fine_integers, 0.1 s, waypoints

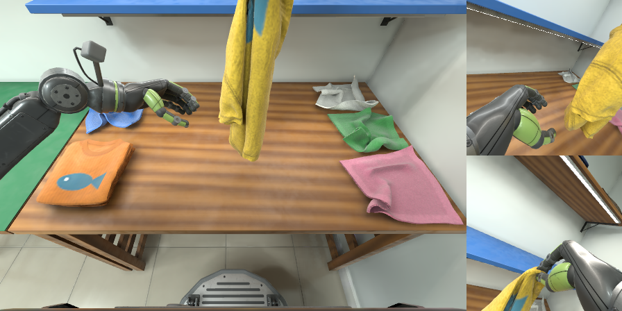R 447 -60 464, 68 -6 -73, 70 -25 67, 0, tips 17 38 125, 22 52 126, 8 51 126, -13 47 121, -28 49 109. L 463 106 183, -18 -78 -60, -98 22 1, 48, tips 15 -18 124, 21 -80 125, 4 -81 125, -13 -79 122, -27 -81 109. Base. Head 0 52. Camera 97 1 488, 62 0 -78, 0 -100 0
44655,-6033,46355,20197,15301,7410,0,1659,3844,12480,2191,5202,12616,840,5130,12579,-1270,4668,12119,-2752,4876,10926,46320,10603,18255,14467,-18043,7198,4797,1514,-1750,12393,2062,-7952,12536,401,-8143,12483,-1263,-7899,12150,-2746,-8091,10920,0,0,0,-9,8992

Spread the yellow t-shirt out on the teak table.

44643,-6102,46324,20236,15466,7429,0,2142,8055,10026,1825,2617,11292,470,3850,11866,-1267,4748,12113,-2748,4963,10918,46840,9810,19475,12901,-18515,6711,3676,1526,-2077,12360,2064,-7481,12531,398,-7678,12492,-1264,-7710,12148,-2783,-7985,10914,46,-93,3,14,8987
